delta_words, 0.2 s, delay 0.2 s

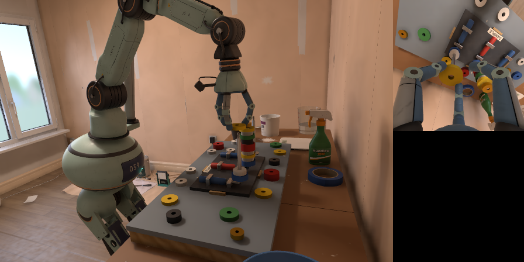R 92 175 736, 1 100 0, 39 -1 92, 51, tips 0 -35 147, 27 16 146, -29 18 147. Base. Camera 1196, -2 25 97, 100 8 0

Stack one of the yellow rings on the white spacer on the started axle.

R down 20 near 1 close 19t500505499i497499500m504494498 B500500500
